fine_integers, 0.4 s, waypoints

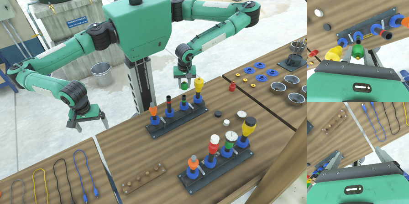R 490 -463 321, 1 1 -100, -41 -91 -1, 108. L 430 49 250, -1 0 -100, -54 -84 0, 35. Base. Camera 1093 -415 983, -64 26 -72, 48 87 -11
49034,-46286,32128,-30616,6651,-61,10807,42993,4928,25028,-30164,8759,204,3480,0,0,0

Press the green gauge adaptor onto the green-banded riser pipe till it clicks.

49029,-46194,32180,-30621,6648,-65,10806,42966,4916,22772,-30213,8698,138,2527,7,-2,-3
